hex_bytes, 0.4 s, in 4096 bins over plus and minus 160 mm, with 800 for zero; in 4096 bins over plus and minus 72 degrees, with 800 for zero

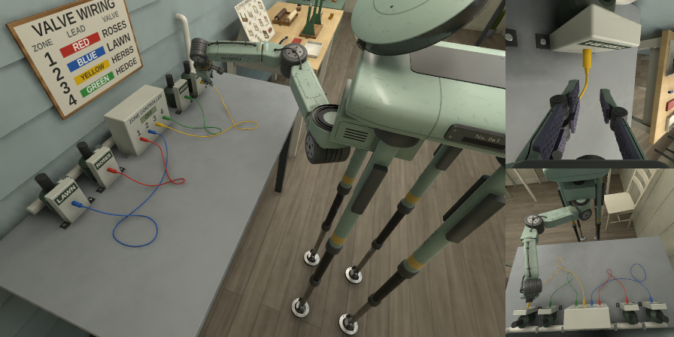R -186 624 1178, 3 79 61, 28 -59 76, 28. Base. Camera 726, 2 72 69, 100 -3 0

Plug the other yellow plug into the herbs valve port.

45B90E6998AE98C88EC45800800800
